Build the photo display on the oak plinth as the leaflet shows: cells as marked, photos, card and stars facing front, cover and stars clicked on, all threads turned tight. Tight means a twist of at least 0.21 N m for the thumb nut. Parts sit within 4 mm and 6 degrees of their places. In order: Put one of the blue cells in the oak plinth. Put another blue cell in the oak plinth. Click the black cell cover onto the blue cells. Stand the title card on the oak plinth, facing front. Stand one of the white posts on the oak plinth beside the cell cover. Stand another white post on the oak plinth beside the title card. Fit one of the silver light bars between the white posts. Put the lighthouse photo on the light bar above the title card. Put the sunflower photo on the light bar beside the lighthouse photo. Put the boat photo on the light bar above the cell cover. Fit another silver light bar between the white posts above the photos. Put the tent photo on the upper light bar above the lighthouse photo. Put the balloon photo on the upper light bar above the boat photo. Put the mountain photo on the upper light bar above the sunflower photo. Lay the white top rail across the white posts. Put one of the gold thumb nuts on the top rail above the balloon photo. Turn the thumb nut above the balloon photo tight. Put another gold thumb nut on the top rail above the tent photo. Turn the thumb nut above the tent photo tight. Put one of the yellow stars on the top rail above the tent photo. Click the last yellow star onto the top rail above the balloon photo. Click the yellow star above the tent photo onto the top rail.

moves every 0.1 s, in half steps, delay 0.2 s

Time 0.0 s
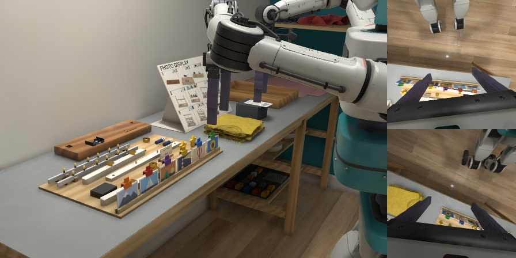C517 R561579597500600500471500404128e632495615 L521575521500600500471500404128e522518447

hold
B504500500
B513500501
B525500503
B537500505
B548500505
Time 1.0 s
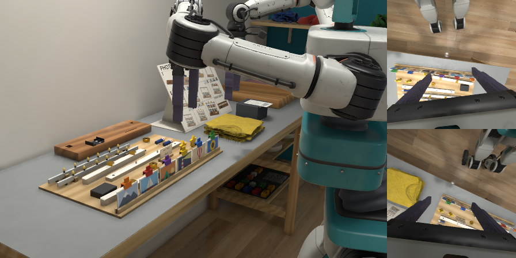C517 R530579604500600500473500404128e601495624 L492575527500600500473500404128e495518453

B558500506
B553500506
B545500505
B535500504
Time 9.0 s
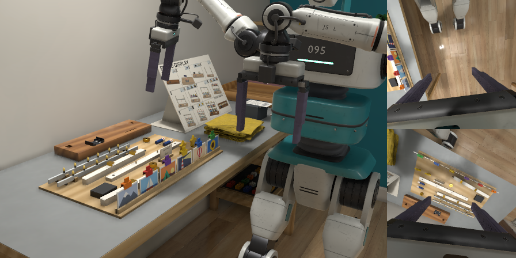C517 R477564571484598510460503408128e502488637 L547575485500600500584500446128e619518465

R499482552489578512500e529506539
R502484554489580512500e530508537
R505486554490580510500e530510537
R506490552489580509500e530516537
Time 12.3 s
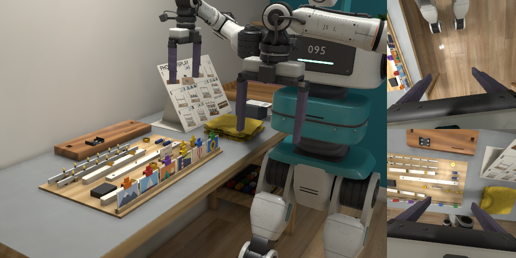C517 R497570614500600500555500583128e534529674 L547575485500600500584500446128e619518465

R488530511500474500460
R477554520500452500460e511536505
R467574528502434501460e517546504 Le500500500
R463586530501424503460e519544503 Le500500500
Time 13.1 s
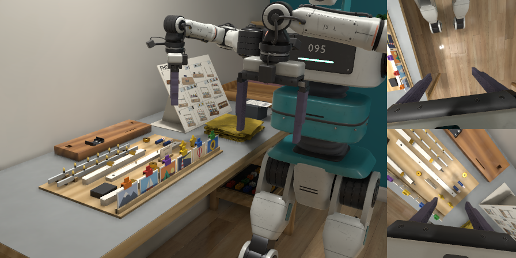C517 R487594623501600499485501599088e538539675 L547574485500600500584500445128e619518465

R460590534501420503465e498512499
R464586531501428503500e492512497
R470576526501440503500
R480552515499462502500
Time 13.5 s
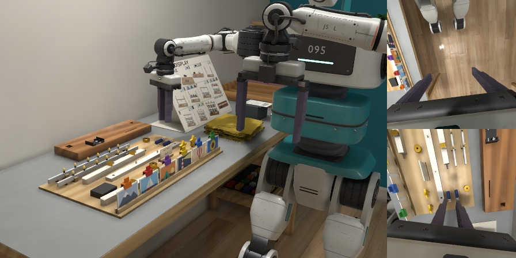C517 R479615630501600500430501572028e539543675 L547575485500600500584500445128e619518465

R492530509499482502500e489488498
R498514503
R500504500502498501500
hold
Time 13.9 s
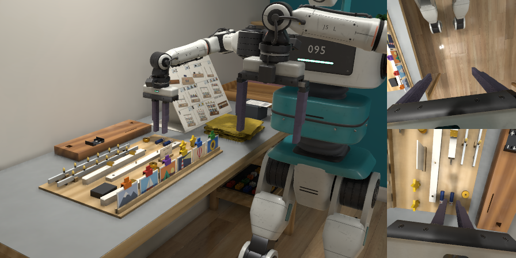C517 R475625633500600500415501552028e536543675 L547575485500600500584500446128e619518465

hold
R500504500
R498512499
R497522498e491494499
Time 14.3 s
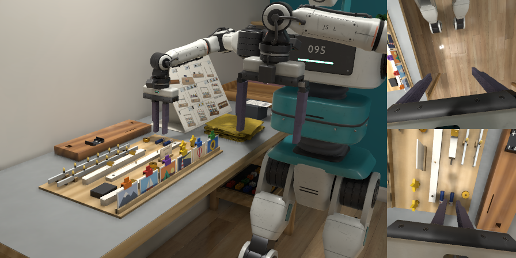C517 R476626633500600500414500552028e536542675 L547575485500600500584500446128e619518465

R497530498e484480499
R500532500
R500528500
R498518499
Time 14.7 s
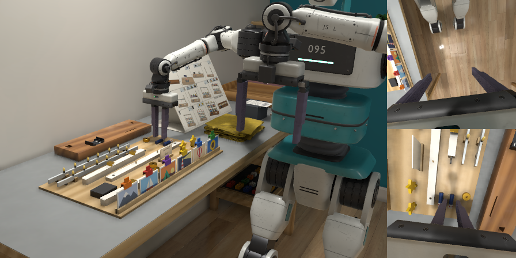C517 R475631633500600500414500552028e533540674 L547575485500600500584500446128e619518465

R500512500
hold
hold
R500500500500500500472
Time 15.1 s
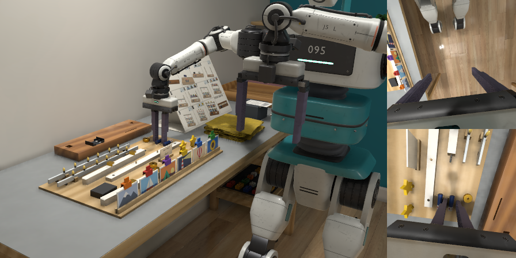C517 R475635633500600500414500552028e532541674 L547575485500600500584500446128e619518465

hold
hold
hold
hold
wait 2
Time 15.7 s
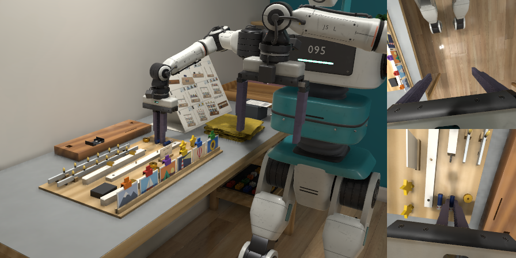C517 R475635633500600500414500552013e532541674 L547575485500600500584500446128e619518465

hold
R500492500
R498484499500502500500
R495472497500510500500
R489464495500520500500
R478468490500538500500e488506497
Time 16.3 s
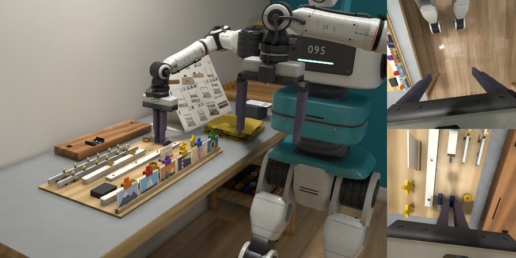C517 R475632633500600500415500553013e532540674 L547575485500600500584500446128e619518465

R467476485500556500500e476512493
R461484483500564500500e466512489
R459490482500566500500e465512488
R459492482500568500500e460508485
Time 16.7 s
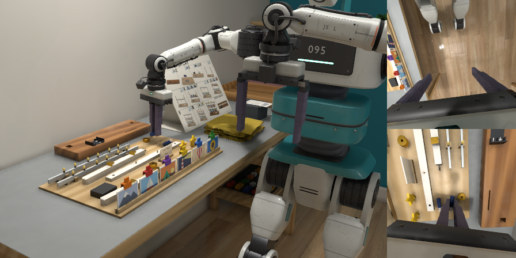C517 R469626630500600500438500578013e527541673 L547575485500600500584500445128e619518465

R461494483500568500500e462508484
R460494480501568503500e467510485
R459494482501570503500
R459492482500570500500
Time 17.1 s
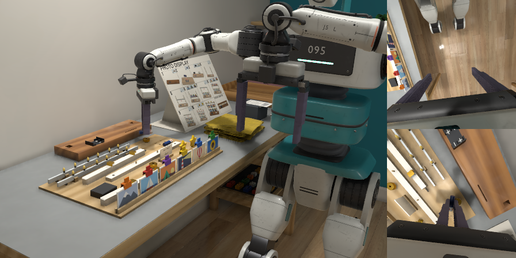C517 R461624627501600500479500598013e521543670 L547575485500600500584500446128e619518465

R459492482500568500500e463502480
R461494483500568500500e466506479
R462494481499568502500e466500479
R460492480499568502500e465500476
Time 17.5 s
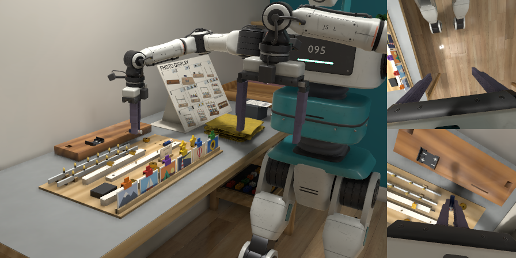C517 R451623622500600500537500593013e511544665 L547575485500600500584500446128e619518465

R459492482502568501500e465502474
R459494482502568501500
R459494482500568500500
R459492482499568502500
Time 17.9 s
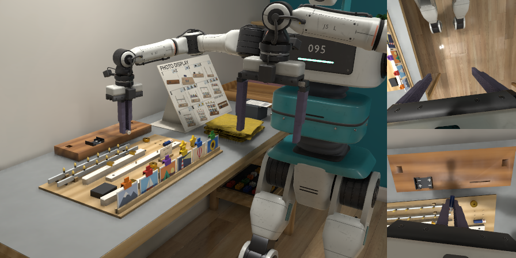C517 R442621618500600500579500561013e503543659 L547575485500600500584500445128e619518465

R461494483499570502500e467494473
R461496483500570500500e467494470
R460496480500568500500e466496465
R460496480500568500500
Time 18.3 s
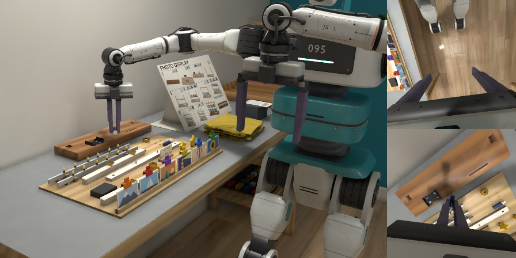C517 R434620615500600500598500519013e497542655 L547575485500600500584500446128e619518465

R459498482499566502500
R466506486502558501500
R473510486502546501500
R483512493499528502500
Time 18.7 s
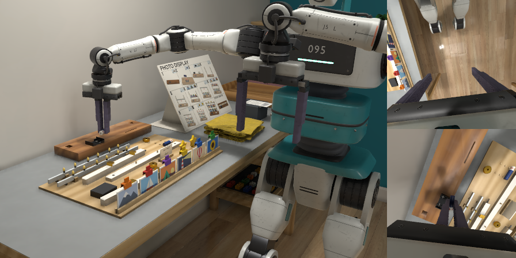C517 R425619611500600500595500468013e490540647 L547575485500600500584500445128e619518465

R492512497499512502500
hold
R500502500500500500500
hold
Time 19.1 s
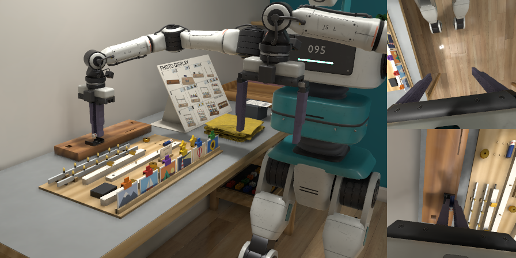C517 R421622609500600500584500446013e487538643 L547575485500600500584500446128e619518465

hold
R500504500
R500508500
R500514500
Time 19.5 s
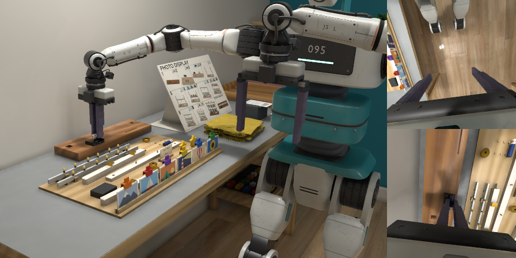C517 R421623609500600500584500446013e487538643 L547575485500600500584500446128e619518465

R499520502500502500500
R499522502
R500518500500500500500
R500520500
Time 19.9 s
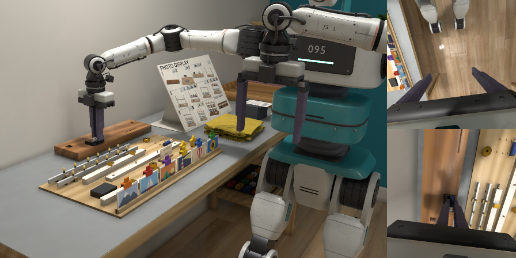C517 R421625609500600500584500445013e486538642 L547575485500600500584500446128e619518465

R500518500
hold
hold
hold
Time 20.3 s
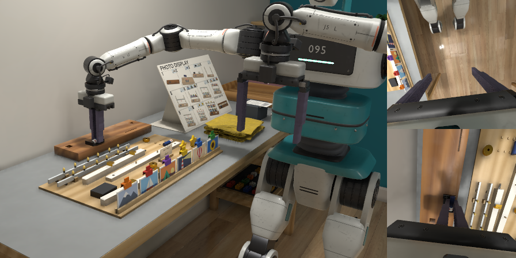C517 R421627609500600501584500446013e485538641 L547575485500600500584500445128e619518465

R502506501
R502504501
R501502503
hold
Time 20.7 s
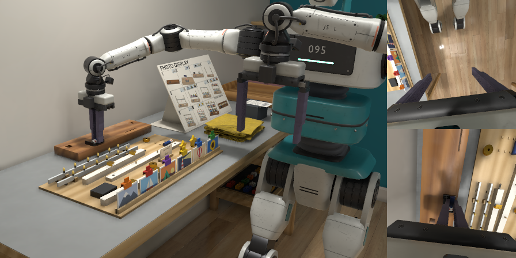C517 R421627609500600500584501446013e485538641 L547575485500600500584500446128e619518465

hold
R502504501
hold
R502504504
hold
R499504504
R499504502
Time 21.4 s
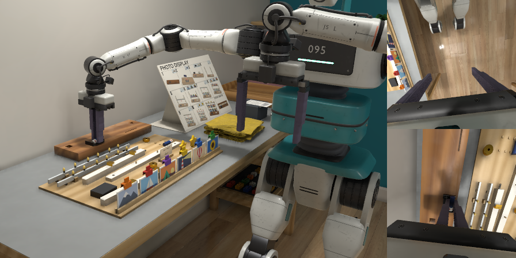C517 R421627609500600500584500446013e486538641 L547575485500600500584500446128e619518465

R497504501
R500504500
R503504499
R504502501
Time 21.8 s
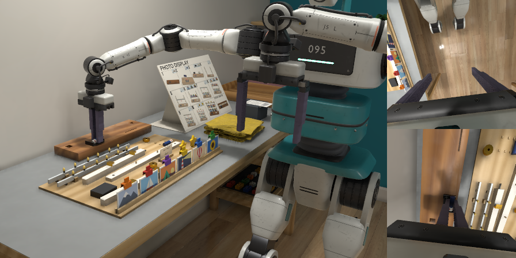C517 R421627609500600500584500446013e485538641 L547575485500600500584500445128e619518465

hold
hold
R501504503
R499504502
hold
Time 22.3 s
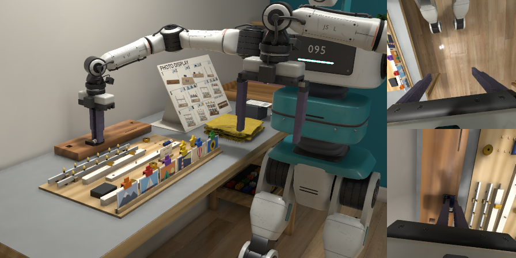C517 R421627609500600500584500446013e486538641 L547575485500600500584500446128e619518465

hold
R499498502
R499492502
R500484500
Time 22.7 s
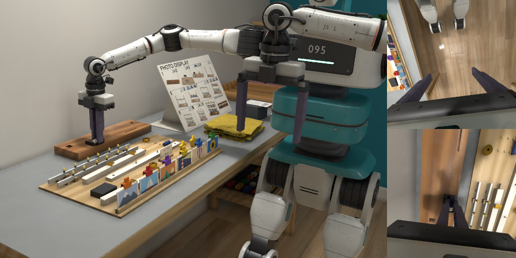C517 R421627609500600500584500446013e485538641 L547575485500600500584500446128e619518465

R501476498
R501480498
R500488500
R500494500
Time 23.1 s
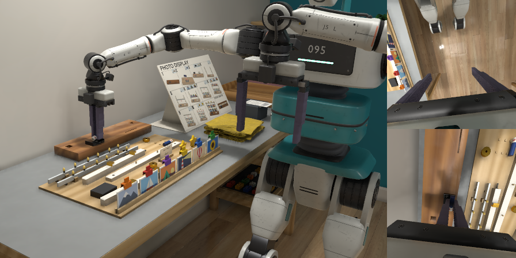C517 R421623609500600500584500446013e486538642 L547575485500600500584500446128e619518465

hold
hold
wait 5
R499502497496500502500
R498504496491500506500
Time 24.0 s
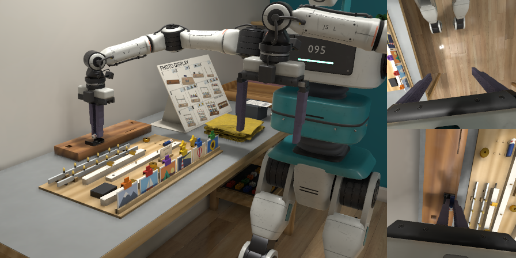C517 R421622609500600500584500446013e486538642 L547575485500600500584500446128e619518465

R497506498483500510500e526518532
R497506498475500515500
R498508496475500515500
R498510496482500512500
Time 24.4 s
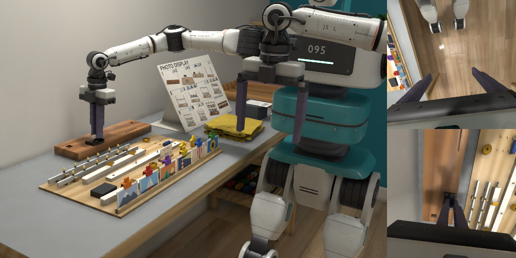C517 R421623608494599491584500446013e492541649 L547575485500600500584500446128e619518465

R498510496488500507500
R498506499
hold
hold
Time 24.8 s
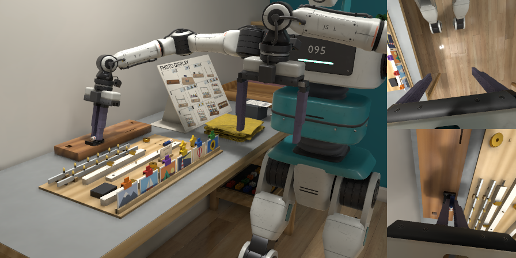C517 R420625608487597479584500446013e495543653 L547575485500600500584500446128e619518465

hold
R502502501
R502504501
R502506501
R502508501
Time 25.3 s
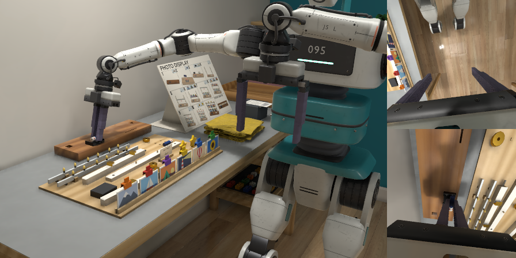C517 R420626608487597479584500446013e496543653 L547575485500600500584500446128e619518465

R500510500
R500510500
R500508500
hold
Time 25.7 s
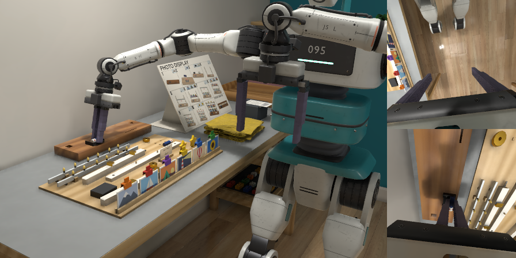C517 R420628608487597479584500446013e495543653 L547575485500600500584500446128e619518465

hold
hold
R500500500500500500510
hold
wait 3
